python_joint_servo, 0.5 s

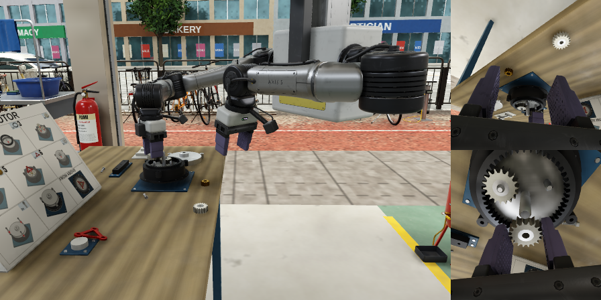R joints 74 39 -80 100 78 -92 57, 529 -177 106, 0 0 -100, -7 100 0, 38. L joints 89 42 -92 124 89 -74 -3, 419 103 170, 2 -25 -97, 100 9 0, 60. Torso joints 335. Base. Camera 880 806 399, -51 -82 -27, -85 53 -1
right.servo_j([1.293, 0.675, -1.394, 1.751, 1.355, -1.609, 0.986])
right.gripper.move(0.038)
left.servo_j([1.561, 0.738, -1.607, 2.164, 1.555, -1.287, -0.056])
left.gripper.move(0.060)
torso.move(0.335)
base.move(0.000, 0.000, 0.000)

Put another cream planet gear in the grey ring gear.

right.servo_j([1.275, 0.670, -1.402, 1.741, 1.338, -1.592, 0.974])
right.gripper.move(0.000)
